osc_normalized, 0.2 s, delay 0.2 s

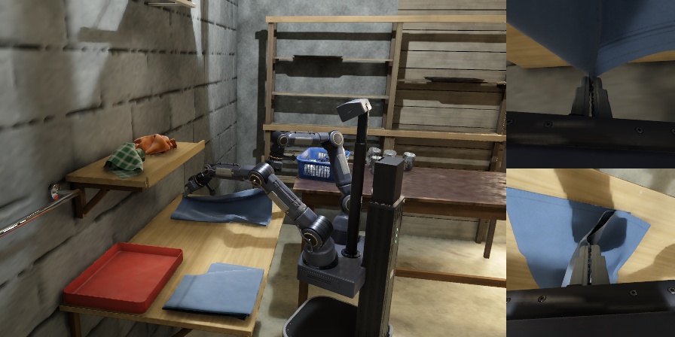R 384 60 173, 12 12 -98, -70 72 0, 2. L 783 237 81, 73 5 -68, -7 100 0, 3. Base. Camera -565 1669 770, 53 -81 -27, -83 -55 2

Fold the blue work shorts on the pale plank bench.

[0.035, -0.062, -0.030, 0.044, 0.039, -0.041, 0.98, 0.005, -0.004, -0.009, 0.026, 0.001, 0.013, 0.99, 0.000, 0.000, 0.000]
